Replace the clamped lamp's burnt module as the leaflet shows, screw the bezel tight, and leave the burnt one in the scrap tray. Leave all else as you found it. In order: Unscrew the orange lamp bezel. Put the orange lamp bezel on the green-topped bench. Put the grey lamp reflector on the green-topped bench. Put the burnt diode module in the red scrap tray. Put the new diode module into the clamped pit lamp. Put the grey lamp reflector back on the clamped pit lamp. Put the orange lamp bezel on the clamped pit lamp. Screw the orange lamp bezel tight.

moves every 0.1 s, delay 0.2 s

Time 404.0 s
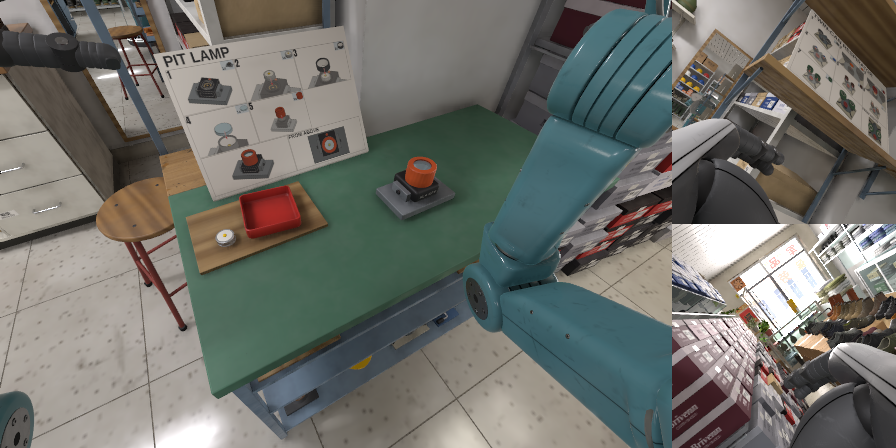C548 R588521342525516595597498475096t515488623i521606624m504606625e561587303 L452512319575507566562531428096t515512623i521394624m504394625e412587258

hold
B499496505
B497485516
B495471531
B493458544
B491449554
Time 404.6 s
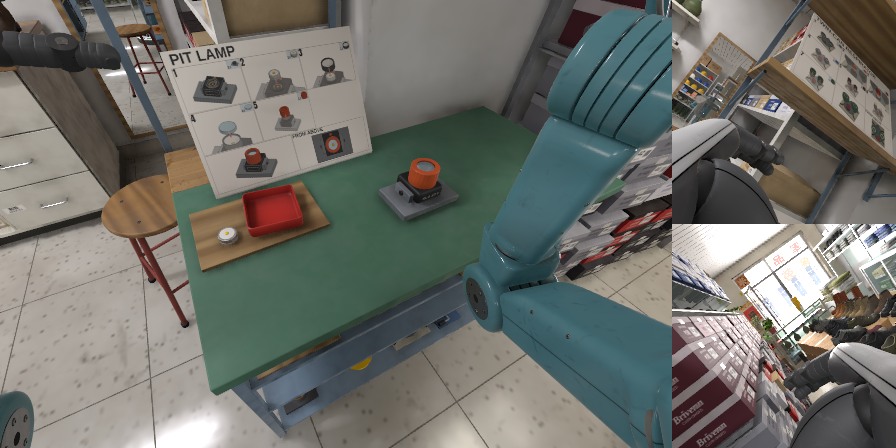C548 R588521342525516595597498475096t515488623i521606624m504606625e561587303 L452512319575506566562531428096t515512623i521394624m504394625e413587258

B491444559
B491444559
B492449555
B493457546
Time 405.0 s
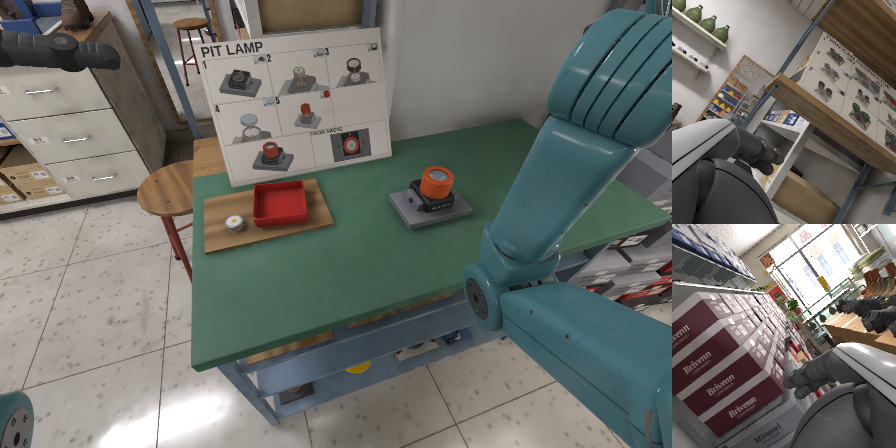C548 R588521342525516595597498475096t515488623i521606624m504606625e560587302 L452512319575506566561531428096t515512623i521394624m504394625e410587261

B495469534
B497483519
hold
hold
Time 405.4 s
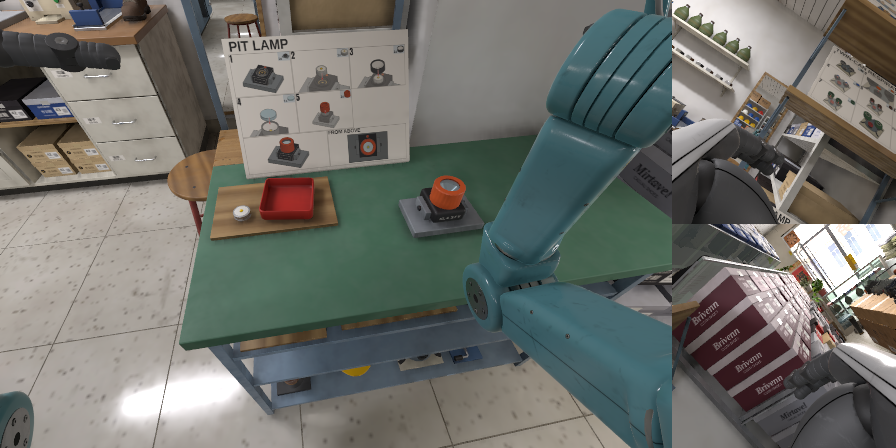C548 R588521342525516595597498475096t515488623i521606624m504606625e561587303 L452512319575507566562531428096t515512623i521394624m504394625e412587258

hold
hold
hold
hold
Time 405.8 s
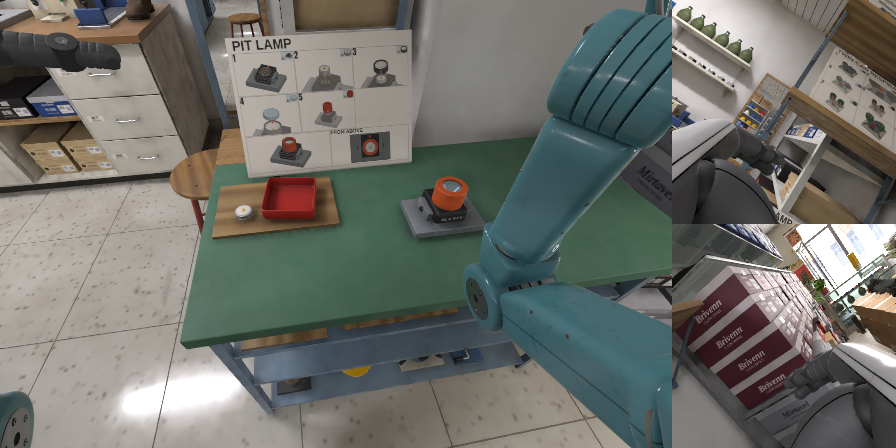C548 R588521342525516595597498475096t515488623i521606624m504606625e561587303 L452512319575507566562531428096t515512623i521394624m504394625e412587258

R503505512497495501500t500502501i500498501m500498500
R506511524494489502500t500507501i500493501m500492500
R505520526490484502500t500511501i500489501m500488500
R502527521488480501500t500507500m500488500
R498531515487478500500t500505500m500495500e508511490
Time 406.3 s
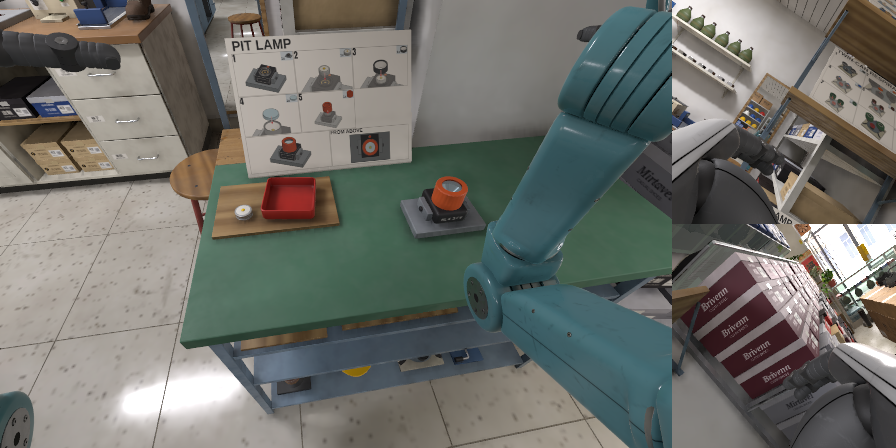C548 R589525348515522596599498485094t515492624i521600625m504602625e562588302 L452512319575507566562531428096t515512623i521394624m504394625e412587258

R496531510487477500500t500504500i500498500e509510491
R496529509487477499500t500516501i500490501m500496500e509507493
R496526511487478497500t500504500i500498500m500499500e508504495
R496526513487478496500t500512501i500493501m500495500e510502496
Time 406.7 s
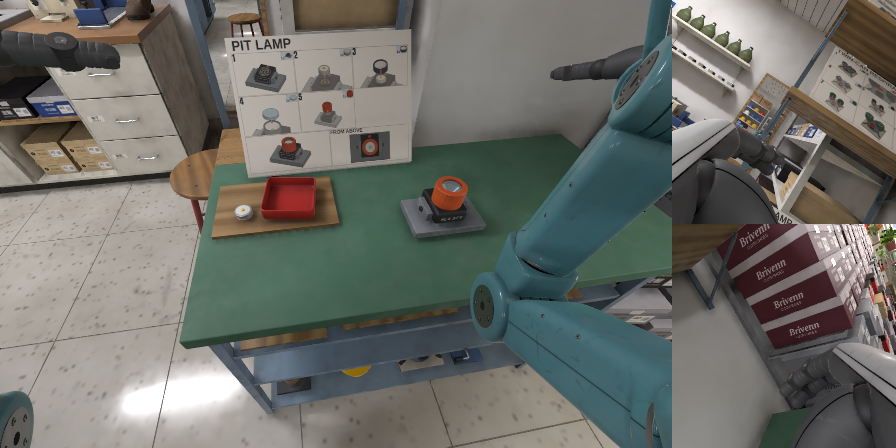C548 R587538354484540590598499518079t515500624i521594625m504594625e565592298 L452512319575507566562531428096t515512623i521394624m504394625e412587259

R496526513487478495500t500494499i500504499m500501500
R495527511488478494500
R494527509489478494500t500492499i500504499m500502500
R493528504489478493500
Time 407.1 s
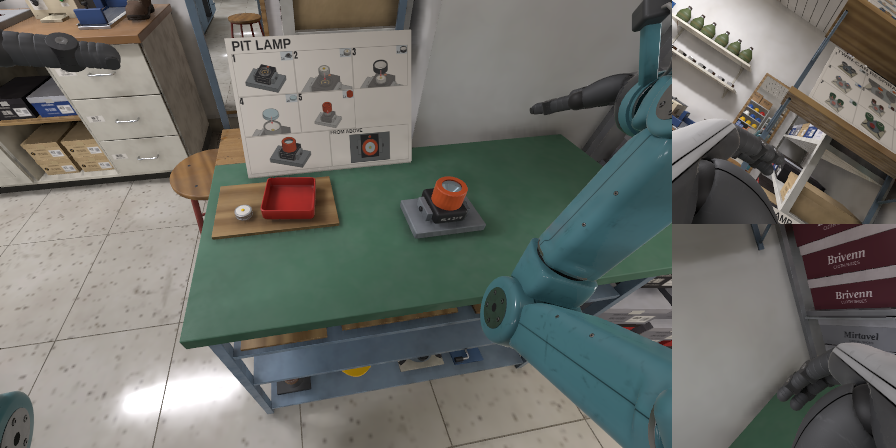C548 R584550359461558571587499549068t515507625i521589626m504591625e569593296 L452512319575507566562531428096t515512623i521394624m504394625e412587258

R491529498490478491500
R490530490491479491500
R490529484492481491500e516511482
R491524482494485493500e521511479
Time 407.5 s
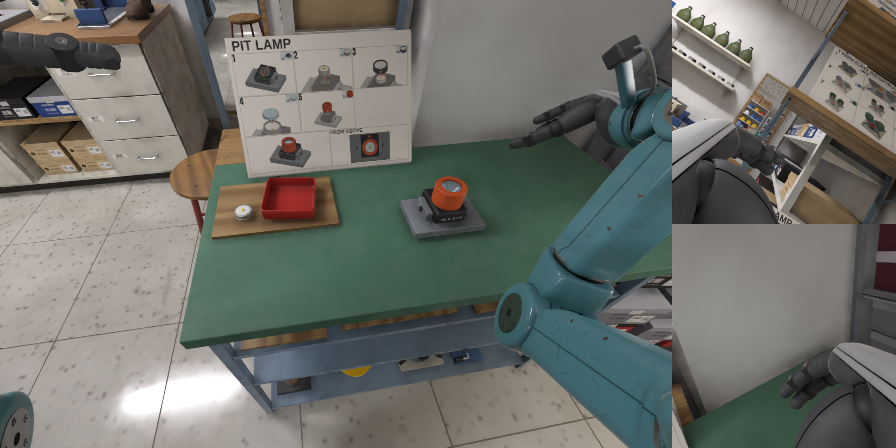C548 R580563359449573546567499575075t515502624i521592625m504592625e574596292 L452512319575507566562531428096t515512623i521394624m504394625e412587258

R493517483496489495500e520509480
R496509489498494497500e512504488
hold
hold
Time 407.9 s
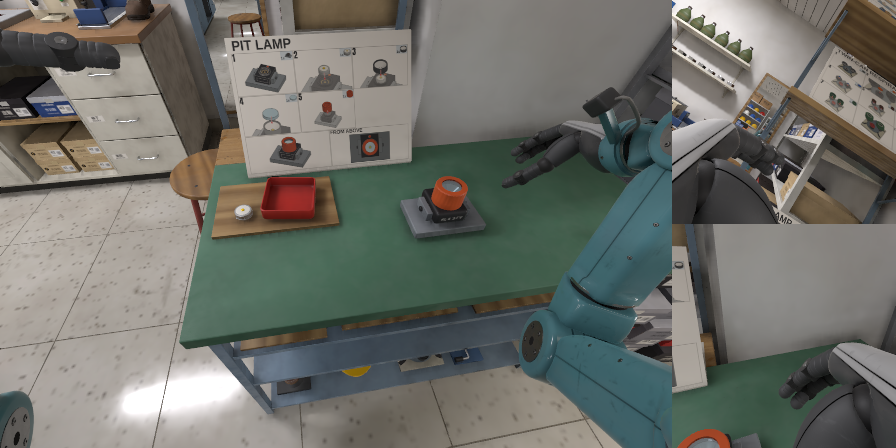C548 R577573351449581530550500586075t515502624i521592625m504592625e581600285 L452512319575507566561531428096t515512623i521394624m504394625e412587258

hold
R492502505496513496500e508497500
R483502509494525493500e528487503
R484500508495524493500e554472504
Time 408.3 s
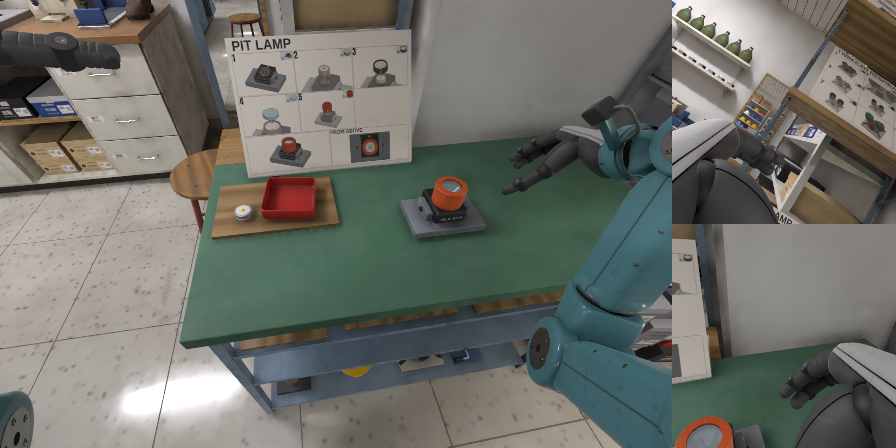C548 R575574351453583531556501583075t515502624i521592625m504592625e583599285 L452512319575507566562531428096t515512623i521394624m504394625e412587258

R489501505496518495500e567455505
R492501504496514497500e562441509
R491501504496513498500e548433515
R493501503496513498500e533433518
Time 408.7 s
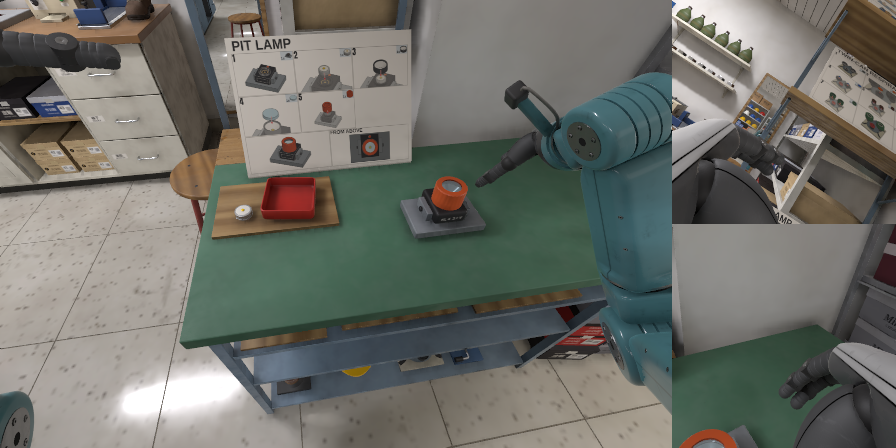C548 R570574354471589536578499563076t515502624i521592625m504592625e607582288 L452512319575506566562531428096t515512623i521394624m504394625e412587258

R496502503495513498500e519438518
R496501503495512499500e507446517
R496500503495512500500e500452516
R496501502495512499500e495456516
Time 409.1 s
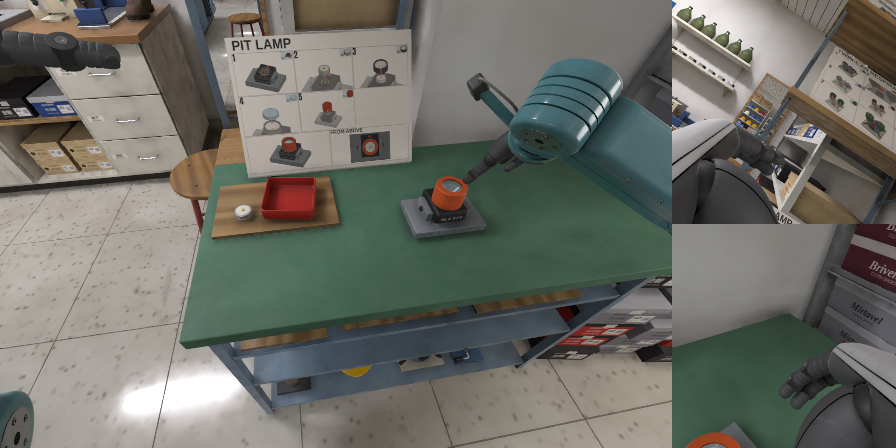C548 R569575355481592536587499549076t515502624i521592625m504592625e615561294 L452512319575507566562531428096t515512623i521394624m504394625e412587258

R496502503495512498500e490460516
R493502504494515498500e483459518
R492501505492520498500e472457522
R491501507490524498500e466460522
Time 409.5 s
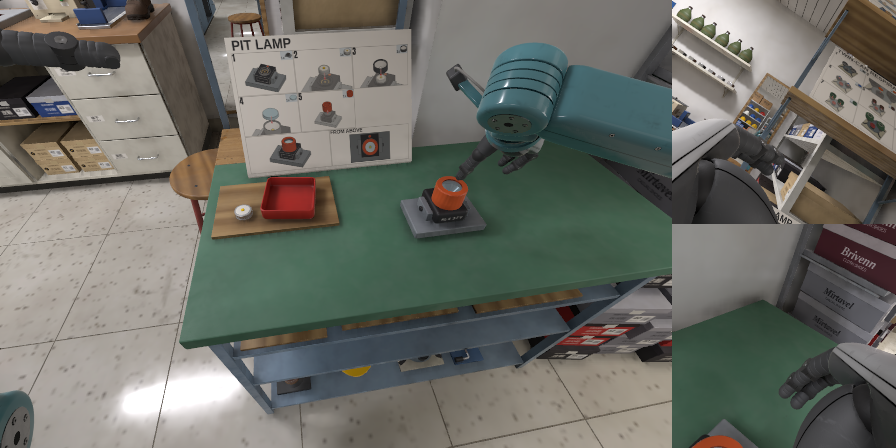C548 R567576357490595531596501528076t515502624i521592625m504592625e611538303 L452512319575507566562531428096t515512623i521394624m504394625e412587259

R490502508489528499500e457467523
R488503509488532500500e453474521
R488506509487533502500e451482519
R489510509487532503500e455493515
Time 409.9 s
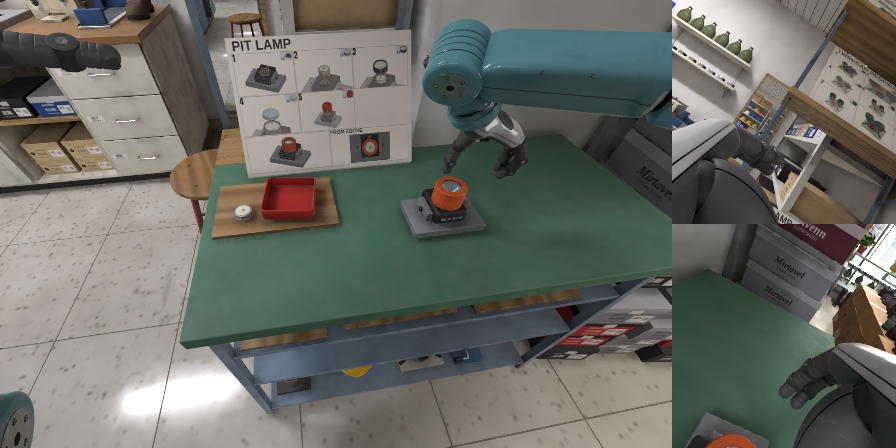C548 R563577359502599517599500487076t515502624i521592625m504592625e594523313 L452512319575507566562531428096t515512623i521394624m504394625e412587259

R492519507490527504500e463502512
R495528505493520504500e473509509
R498529503497511502500e484509505
R499526501499504501500e492509503
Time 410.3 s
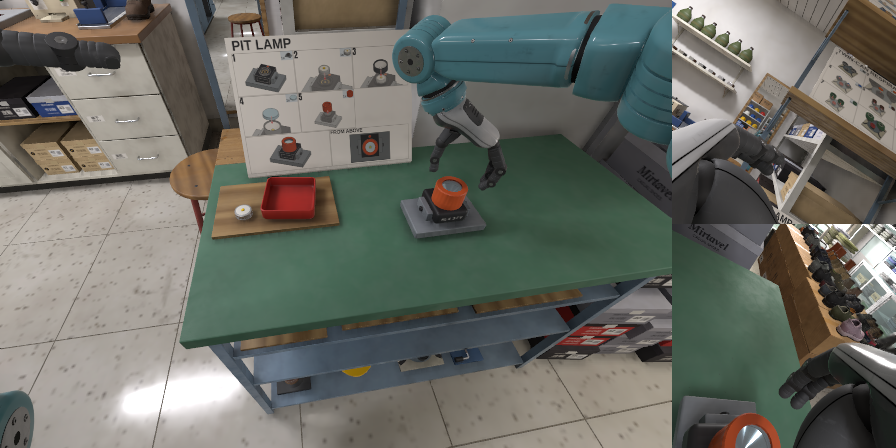C548 R559583362501600502588500452076t515502624i521592625m504592625e580522317 L452512319575507566562531428096t515512623i521394624m504394625e412587259

R500517500
hold
hold
R500500500
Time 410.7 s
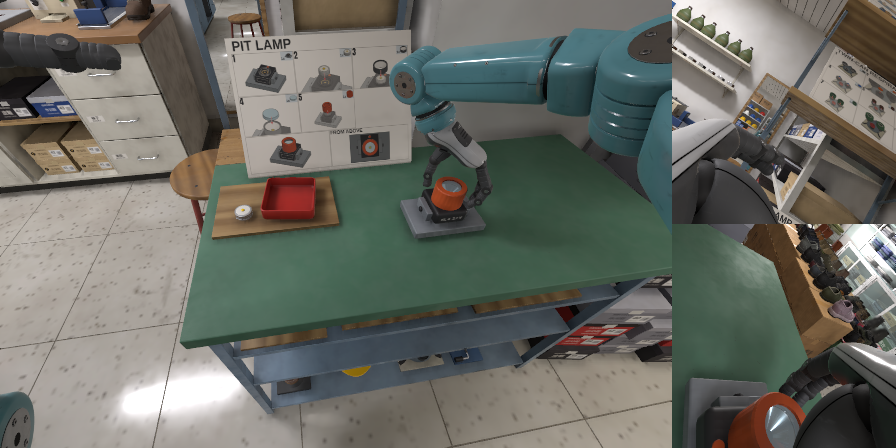C548 R559593362500600500584500446076t515502624i521592625m504592625e575526319 L452512319575507566562531428096t515512623i521394624m504394625e412587258

Rt500504500i500497500m500498500
Rt500506500i500494500m500495500
hold
Ri500498500m500499500
Rt500512500i500493500m500497500
Rt500505500i500495500m500496500
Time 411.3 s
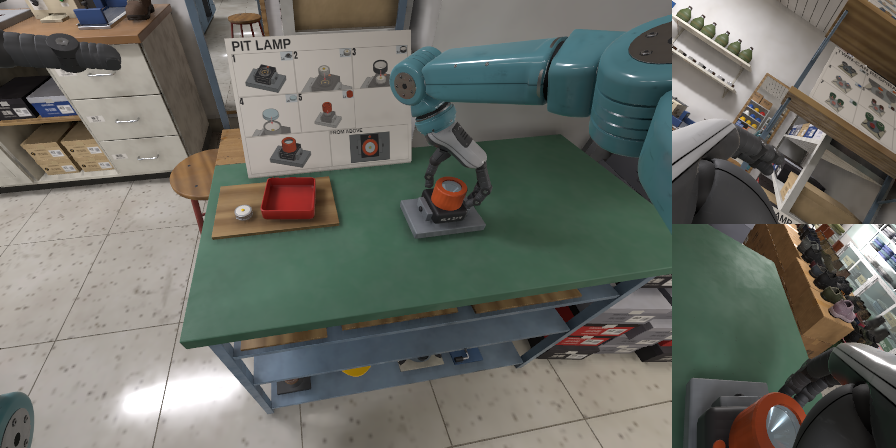C548 R559593362500600500584500446065t515507624i521587625m504588625e575526319 L452512319575507566562531428096t515512623i521394624m504394625e412587258

Rt500505500i500495500m500490500
Rt500498500i500499500m500495500
Rm500495500
Rt500507500i500496500m500498500
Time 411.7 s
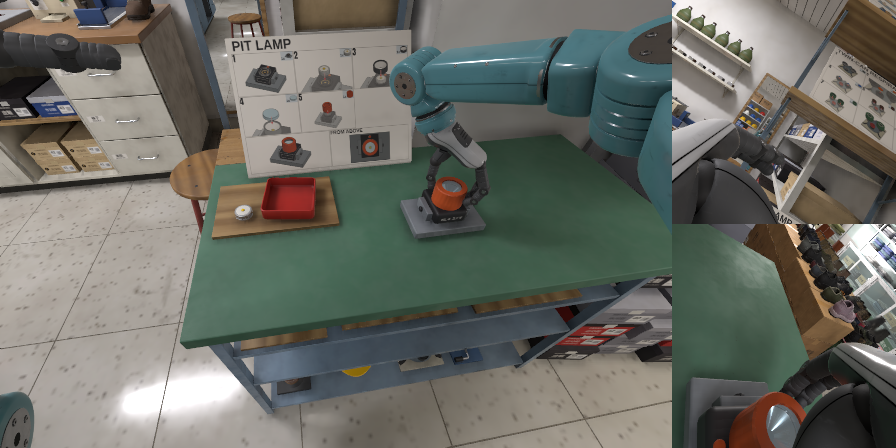C548 R559593362500600500584500446057t515510624i521582625m504581625e575526319 L452512319575507566562531428096t515512623i521394624m504394625e412587258

Rt501523497i500486498m500494498
Rt503536492i499478496m500489497
R500500500500498500500t503538490i499476495m500487496
R500499500500480500500t503539490i499474495m500485497
R501499500500459500500
R501499500501447500500t501537490m501486497e526481490
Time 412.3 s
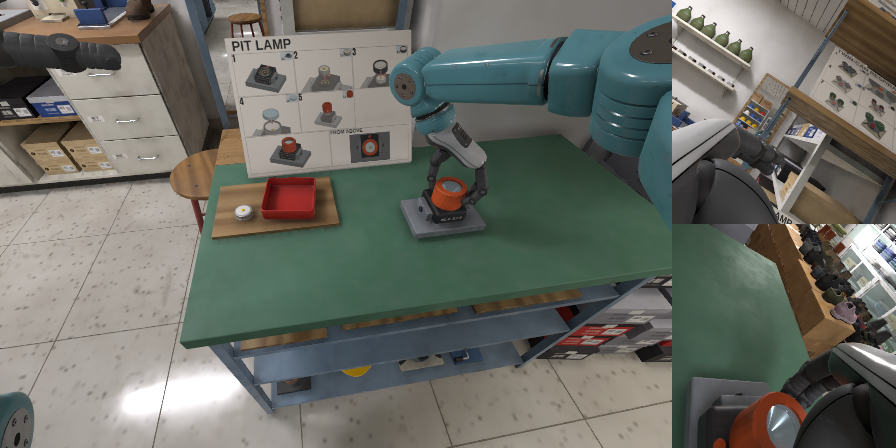C548 R559593362500600500590500456052t517513624i520581625m503579625e577525318 L452512319575507566562531428096t515512623i521394624m504394625e412587258

R500499501501445500500t499534492i500477496m502489498
R500500501500445500500t498530494i500481497m502491498
R500500500500445500500t499526495i500483497m501492498e543503482
R500500500500445500500t500523496i500486498m501493498e547513479
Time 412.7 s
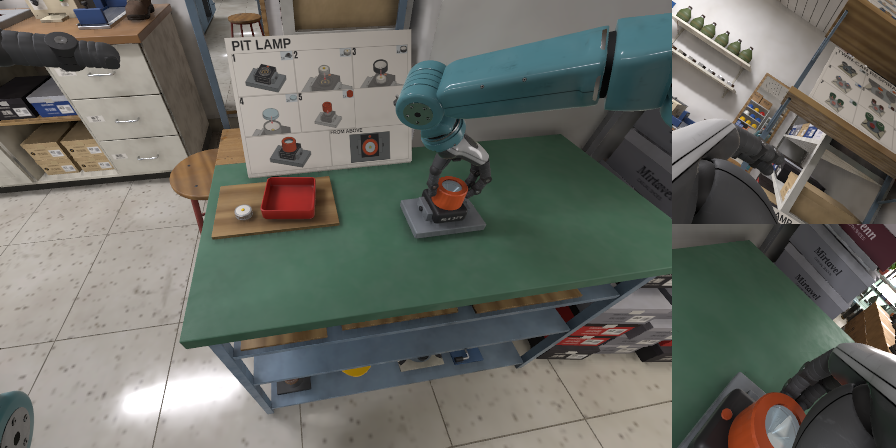C548 R559592362500600500597500523052t516513624i521580625m504579625e586520315 L452512319575506566561531428096t515512623i521394624m504394625e412587258

R500500500500445500500t500520497i500487498
R500500500500445500500
R500500500500446500500t501524496i499485498m500491498e543519468
R501500500500448500500t502530494i499481497m500489498
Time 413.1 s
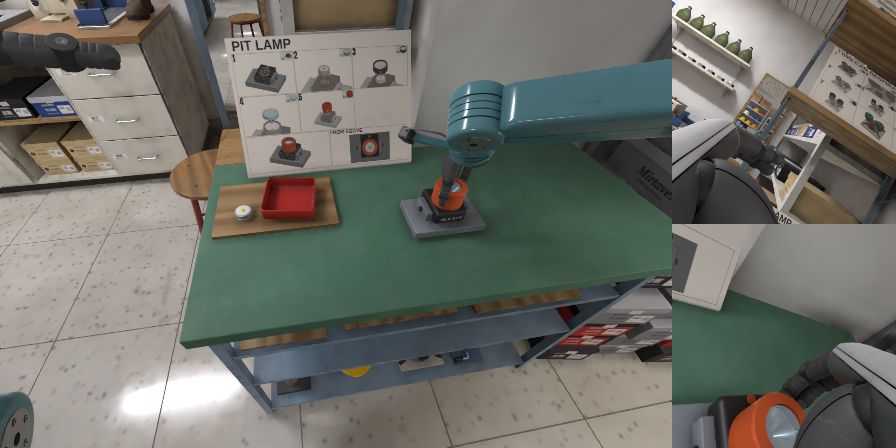C548 R559593362500600500541500591053t514512624i522580625m505580625e609524303 L452512319575507566561531428096t515512623i521394624m504394625e412587258

R501500500500449500500t503534492i499478496m500488497
R501500500499453501500
R501500500499459501500
R501500500500462501500t502532493e504500495
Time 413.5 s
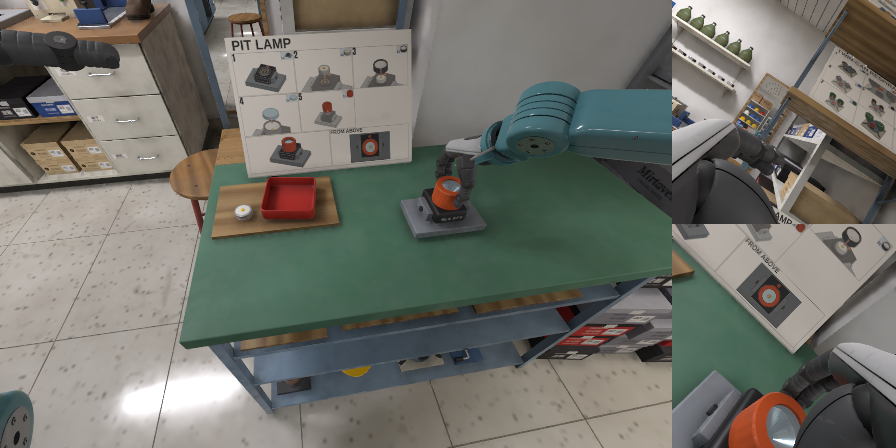C548 R559592362501600500467501595052t515513624i521580625m504580625e621530292 L452512319575507566561531428096t515512623i521394624m504394625e412587259

R501500500500463500500
R501500501500463500500t502529494i499480497m501489498e496509506
R501500501499462500500t502527495i499481497
R501500501499458500500t502526495i499482497m500490498
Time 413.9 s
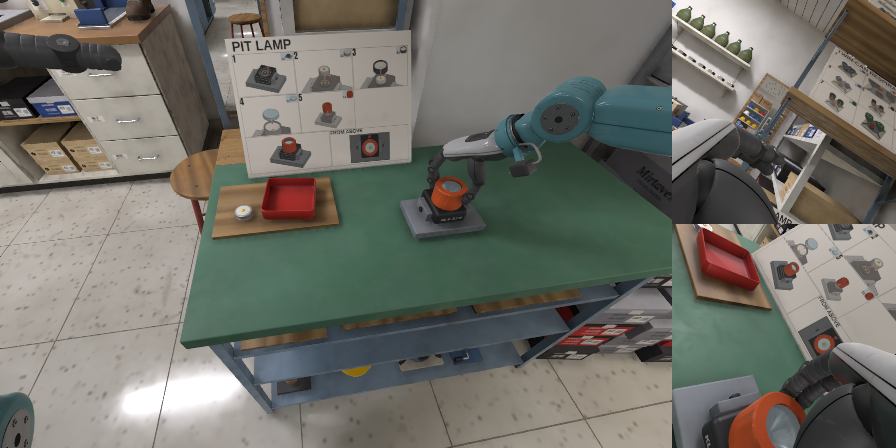C548 R559592362501600501422500563052t515513624i521580625m504580625e621532292 L452512320575507566562531428096t515512623i521394624m504394625e412587258

R501500500499453500500t501525495i499482497
R501500500499449500500t500525495
R500500500499447500500
R500500500499445500500t500527495i500481497e451504536
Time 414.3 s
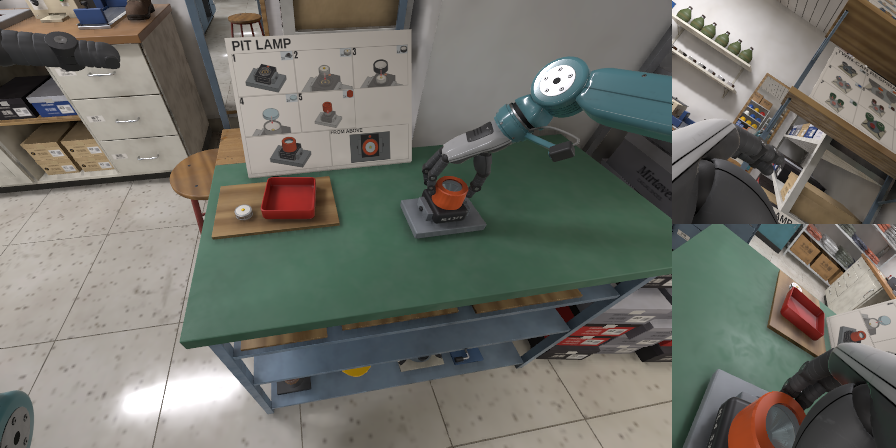C548 R559592362501600501400501500052t516513624i521581625m504580625e613535302 L452512319575507566562531428096t515512623i521394624m504394625e412587259

R500500500499445500500
R500500500499445499500
R500500500499446498500t500525495i499482497m501490498
R500500500499462499500t500511499i499492499m500495499
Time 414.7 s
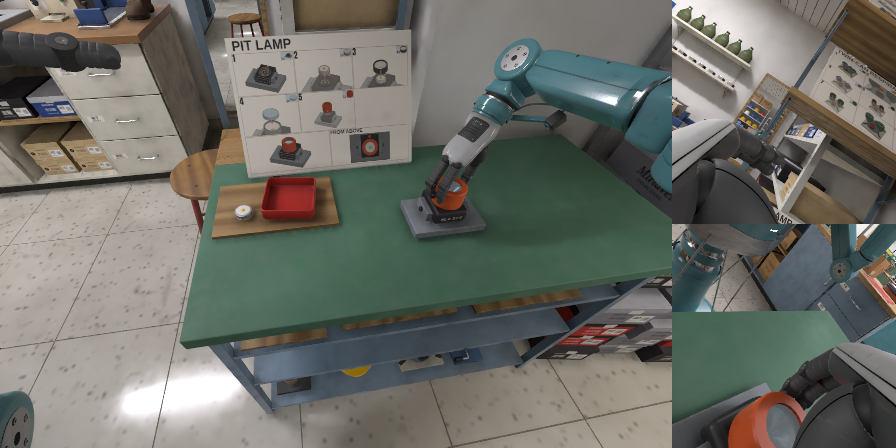C548 R559592362499600501431500428052t515513624i522581625m504580625e591537315 L452512319575507566562531428096t515512623i521394624m504394625e412587259

R500500500499484499500t501500500i500501500m499500500
Rt500499500m500501500
Rt500499500i500502500m500502500
Rt500498500i500502500m501502500
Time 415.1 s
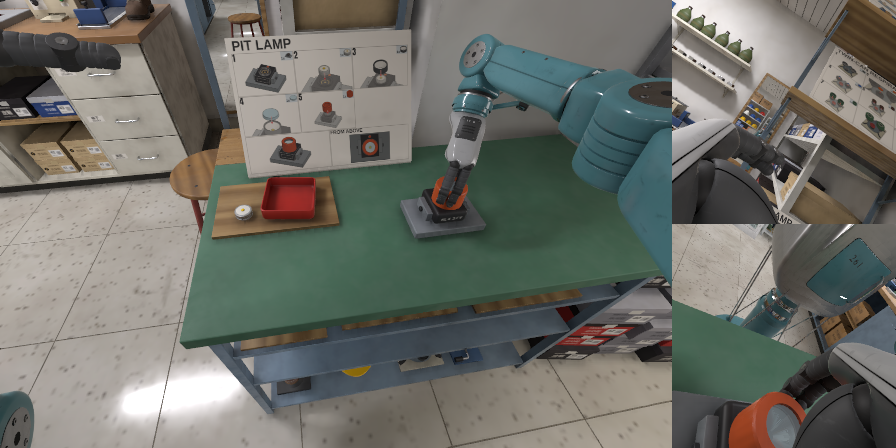C548 R559592362499600500459500409055t515511624i521583625m503581626e580538319 L452512319575507566562531428096t515512623i521394624m504394625e412587258

Rt500496500i500504500m500504500
Rt500491500i500507500m500507500
Rt500494500i500505500m500506500
Rt500497500i500502500
hold
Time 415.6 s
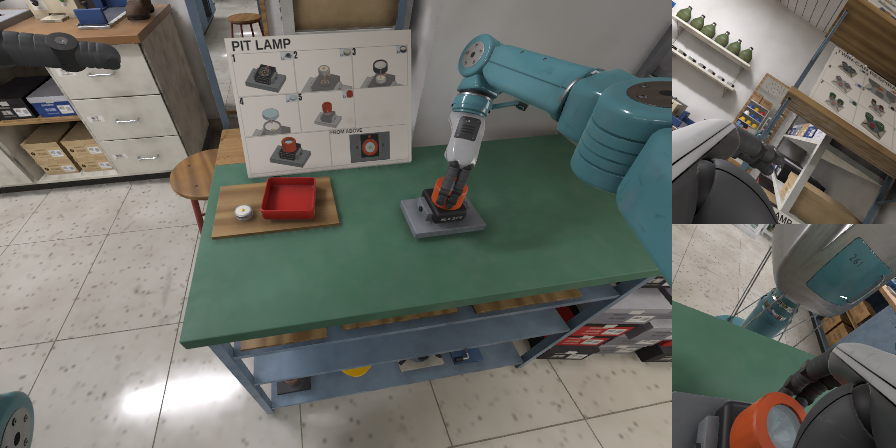C548 R559592362500600500459500409067t515505625i521588625m503587626e580538319 L452512319575507566562531428096t515512623i521394624m504394625e412587258

R500500500500516500500e516496496
R500500500500538500500
R501500500500551500500
R501500500500555501500e559495471
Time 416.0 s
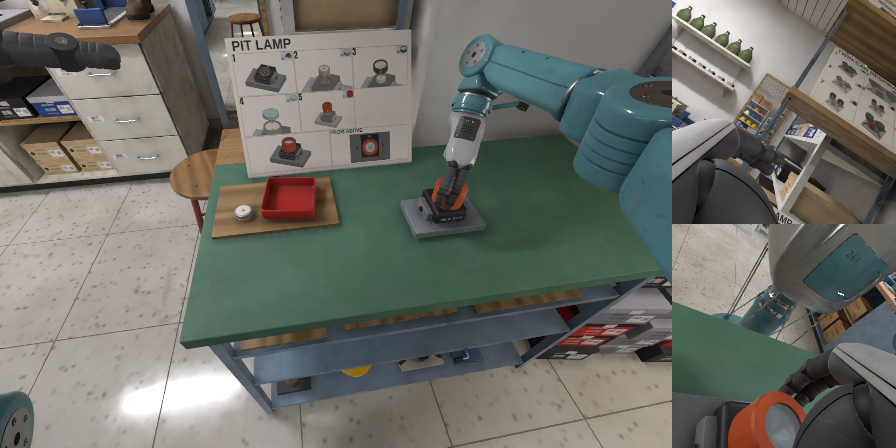C548 R559592362500600500451500413070t515504624i521589625m504589626e582538318 L452512319575507566562531428096t515512623i521394624m504394625e412587258

R500499499500556501500
R500499499500555501500
R501499500501553501500
R501499500501551501500e533492468
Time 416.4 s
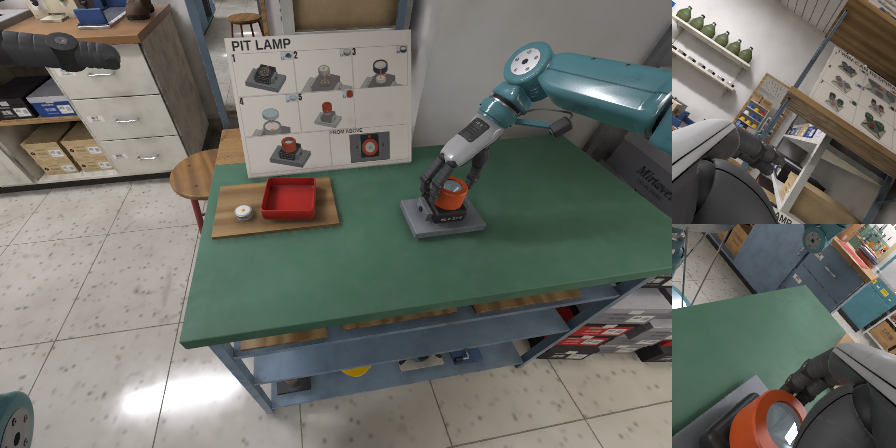C548 R559592362502600500402502482070t515504624i521589625m504589626e610535304 L452512319575506566561531428096t515512623i521394624m504394625e412587258

R500500499501547502500
R499500499501543502500
R500500500500540501500
R499499500500539501500
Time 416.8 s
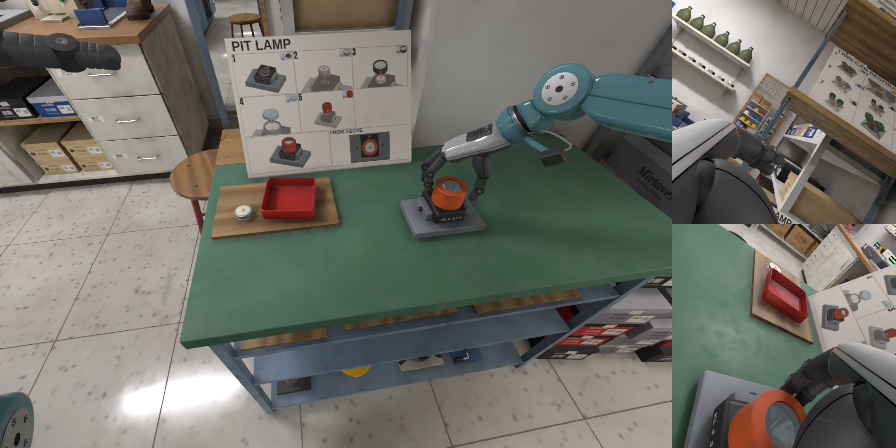C548 R559593362501600500410501544070t515504624i521589625m504589626e619533295 L452512319575506566561531428096t515512623i521394624m504394625e412587258

R499499499500539501500
R500499500500539500500
R500500501500544500500
R500500501501549500500
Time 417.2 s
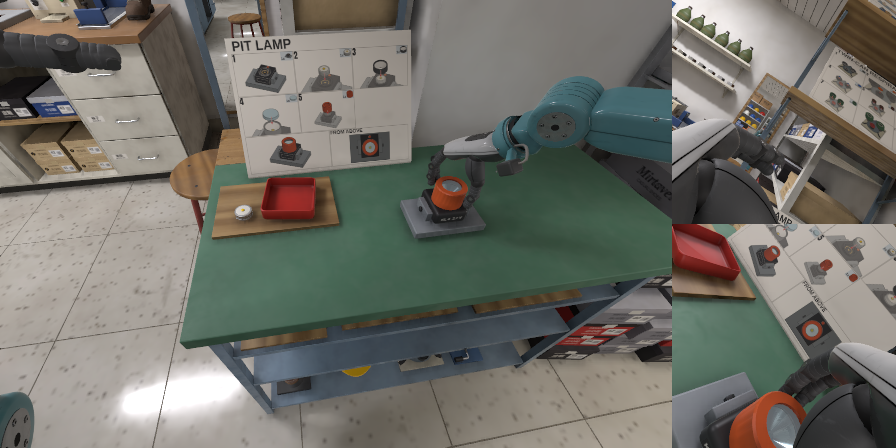C548 R559592362500600499456501590070t515504624i521589625m504589626e622532292 L452512319575507566562531428096t515512623i521394624m504394625e412587258

R500499501501553500500e475491526
R500500501501554500500
R500500501500555500500
R499500500500555500500e458495531
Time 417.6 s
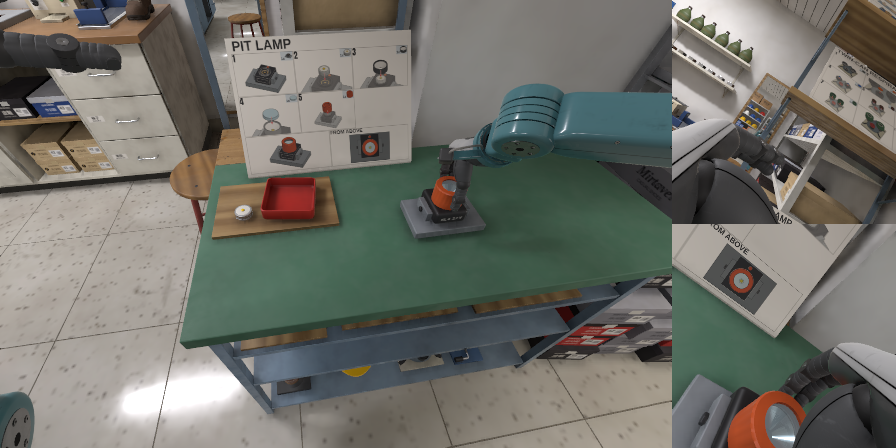C548 R559592362500600499516501599070t515504624i521589625m504589626e616530298 L452512319575507566562531428096t515512623i521394624m504394625e412587258

R499500500499555499500
R500500500499555499500
R500501499499555500500e458500520
R500501499499555500500e458492516
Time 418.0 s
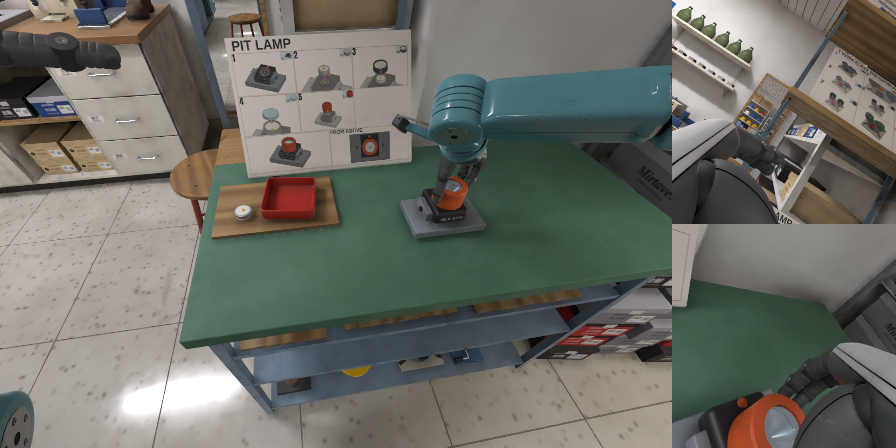C548 R559592362499600501588500548070t515504624i521589625m504589626e595529313 L452512319575507566562531428096t515512623i521394624m504394625e412587259

R499500499499555499500e459491512
R499500500500554499500t500501500i500499500m500499500e463498510
R499499500500538500500t500507500i500493500m500493500
R500500500500517500500i500494500
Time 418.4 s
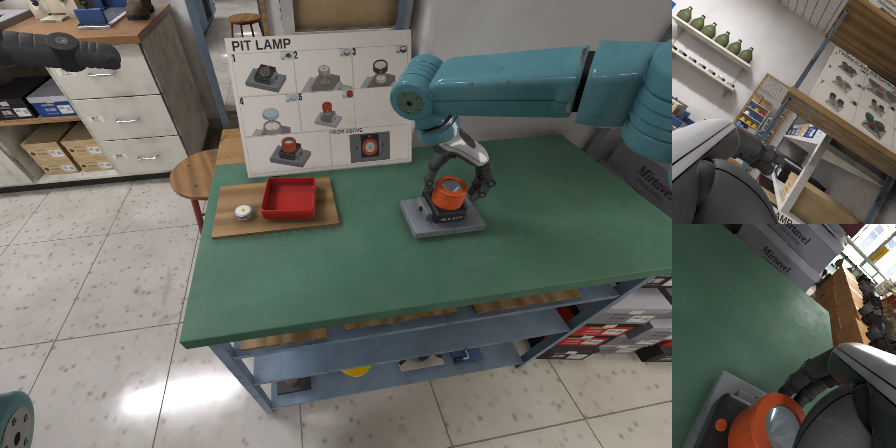C548 R559592362500600500595500469070t515504624i521589625m504589626e578527318 L452512319575507566562531428096t515512623i521394624m504394625e412587258

Rt500511500i500493500m500496499
Rt500501500i500498500m500498500
R500500500500498500500t500501500i500498500
R500500500500497500500t501516498i499489499m501494499
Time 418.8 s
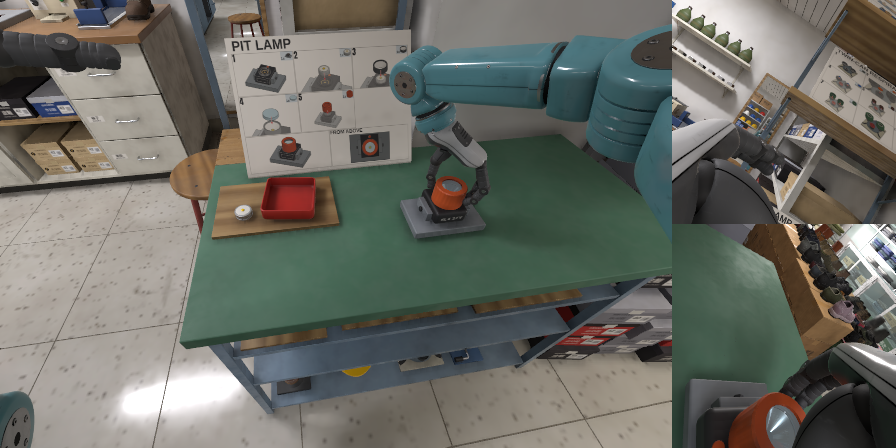C548 R559592362500600500584500446056t515511625i521582625m504583625e576528319 L452512319575507566562531428096t515512623i521394624m504394625e412587258

R500500500500482500500t502531494i499480497m501489498e507491497
R500500500500462500500t502538490i499476495m501487497
R501499500500449500500t502535491
R501499500500446500500i500476495m500486497e532485487
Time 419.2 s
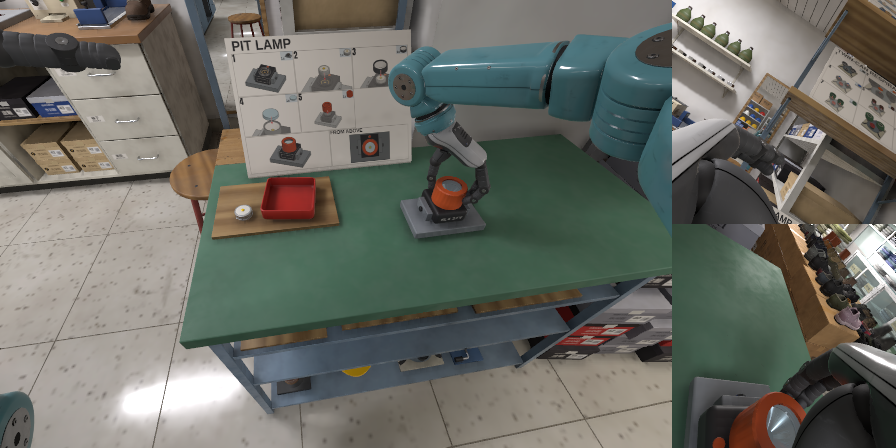C548 R559592362500600500593500463053t516513624i521581625m504581625e580525318 L452512319575507566562531428096t515512623i521394624m504394625e412587258

R501499500500446500500t501531493i500478496m500488498
R501499500500446500500t501527494i500482497m500490498
R501500500500445500500t500521497i499486499m500492499
R501500500500445500500t500516498i499490499m500494499
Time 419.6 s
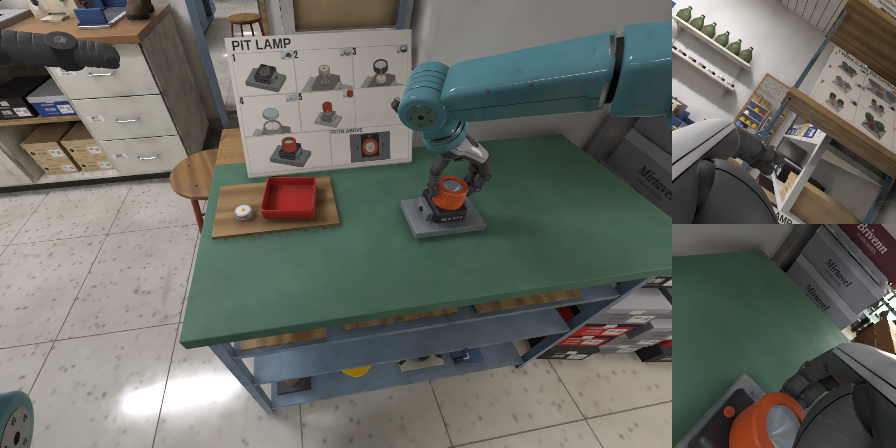C548 R559592362500600500591500541052t516513625i522580625m504580625e594520311 L452512319575506566561531428096t515512623i521394624m504394625e412587259

R500500500500446500500t499512499i499492500m500496500
R501500500500446500500t499509499i500494499e544520468
R501500500500447501500t499511499i500493499
R501500500500449501500t500517498i500488499m501493499
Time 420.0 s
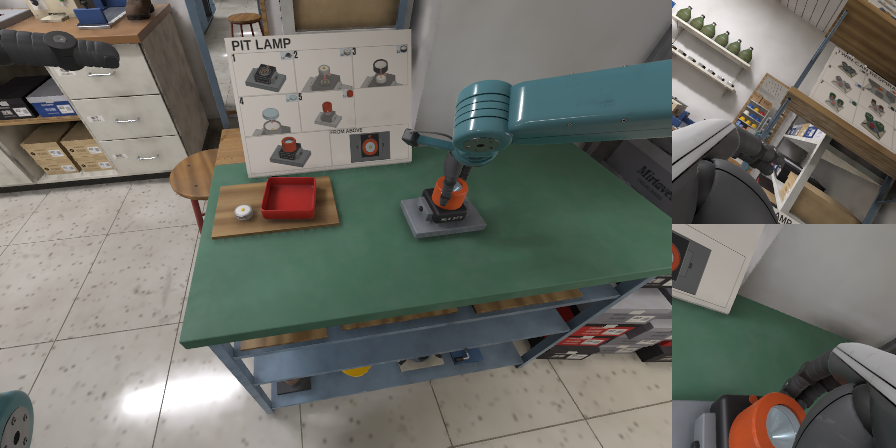C548 R559592362501600500534500594053t516512624i521581626m504581626e613525300 L452512319575507566561531428096t515512623i521394624m504394625e412587258

R501500500500453500500t500524496i499484498m501491498
R501500500500458500500t500525496i499483498
R502500500499461501500
R502500501499463501500t501523496i500484498m500491498
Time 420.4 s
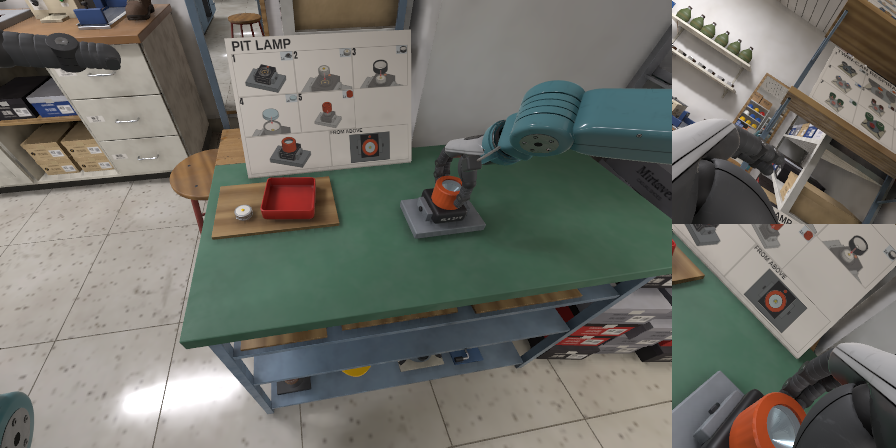C548 R559592362501600500470500595053t515513624i521581626m504581626e621529293 L452512319575507566561531428096t515512623i521394624m504394625e412587258

R502500501500463500500t501522496
R501500501500463500500
R501500501499459500500t500521497i499485498
R501500501499454500500m500492498
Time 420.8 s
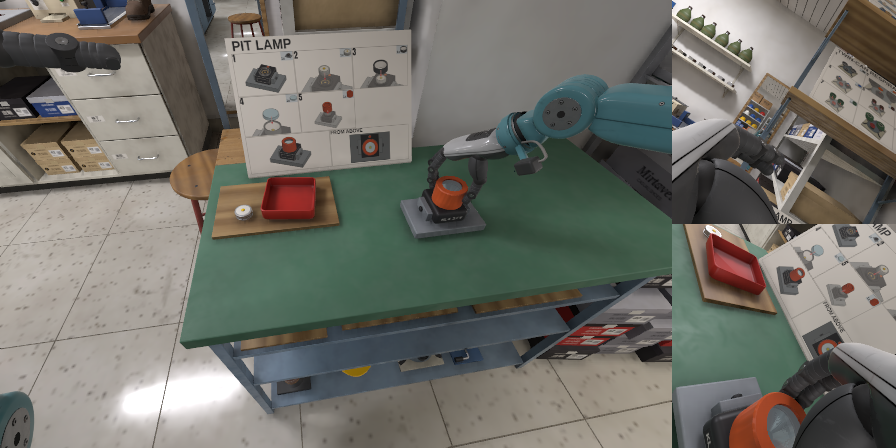C548 R559592362501600501419500559052t516513624i522581626m504581626e621532293 L452512319575507566562531428096t515512623i521394624m504394625e412587258

R501500501499450500500t500520497i499486498
R501500501499447500500
R500500501499446500500
R500500501499446500500
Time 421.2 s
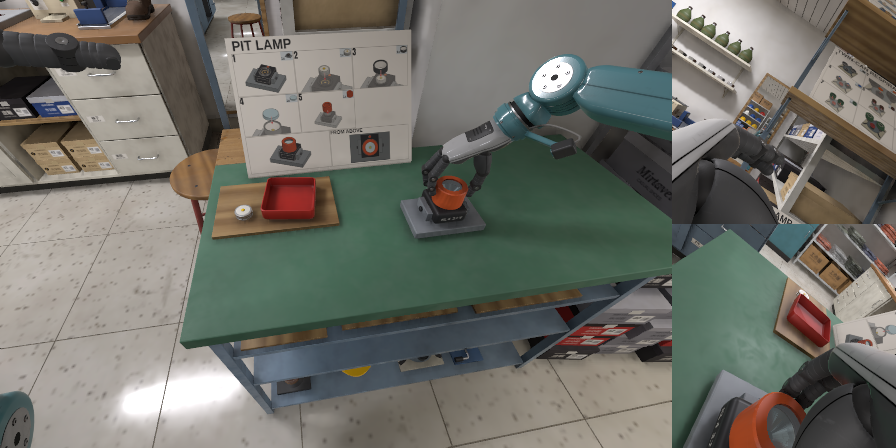C548 R559592362501600501400501494053t516513625i521581626m504581625e609535305 L452512319575507566562531428096t515512623i521394624m504394625e412587259

R500500501499446500500e440503531
R500500501499445499500
R499500500500457499500t500510499i500493499m500496499
R499500500t500499500i500499500m500499500
